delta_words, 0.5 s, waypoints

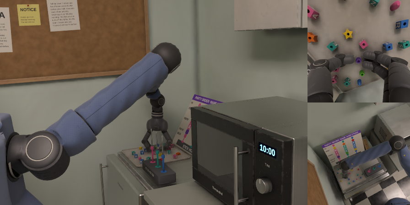R -11 586 1805, -5 100 0, -99 -5 13, 18, tips 0 -21 159, 15 20 160, -15 19 160. Base. Camera 597, -1 18 98, 100 5 0

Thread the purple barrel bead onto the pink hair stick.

R down 7 tipaway 0t500500501i500500499m500500500 B500500500
